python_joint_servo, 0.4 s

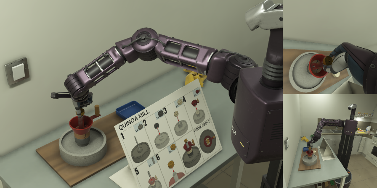R joints 99 44 -132 64 80 -80 125, 538 -437 201, 0 1 -100, -20 -98 -1, 16, tips 13 20 104, 13 60 105, 6 36 61, -8 34 55, -18 33 50. Torso joints 827. Base. Camera 577 884 1175, -16 -81 -57, -98 19 1
arm.servo_j([1.728, 0.765, -2.311, 1.118, 1.398, -1.394, 2.182])
arm.gripper.move(0.016)
arm.move_thumb(0.013, 0.020, 0.104)
arm.move_index(0.013, 0.060, 0.105)
arm.move_middle(0.006, 0.036, 0.061)
arm.move_ring(-0.008, 0.034, 0.055)
arm.move_little(-0.018, 0.033, 0.050)
torso.move(0.827)
base.move(0.000, 0.000, 0.000)

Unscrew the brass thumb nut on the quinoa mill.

arm.servo_j([1.757, 1.076, -2.201, 1.496, 0.979, -1.042, 1.633])
arm.gripper.move(0.001)
arm.move_thumb(0.015, 0.041, 0.098)
arm.move_index(0.016, 0.039, 0.099)
arm.move_middle(0.006, 0.036, 0.057)
arm.move_ring(-0.008, 0.034, 0.052)
arm.move_little(-0.017, 0.033, 0.046)
